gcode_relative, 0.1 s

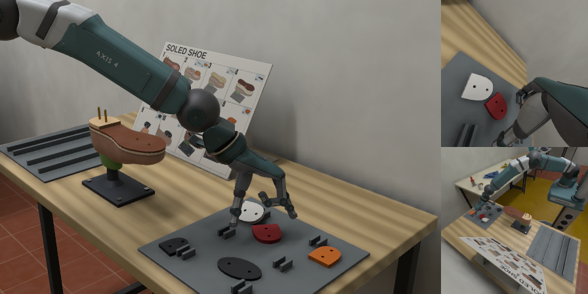R 615 526 835, 22 -12 -97, 48 88 0, 72, tips 15 -13 123, 15 105 124, 6 43 75. Base. Camera 1154 -103 1306, -67 64 -37, 69 72 0

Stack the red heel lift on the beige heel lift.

G91 G1 X-0.5 Y2.6 Z-2.2 A0.3 B0.3 C-0.5 S68.3
M100 (thumb) -0.1 6.4 0.7
M100 (index) 0.0 -6.5 0.7
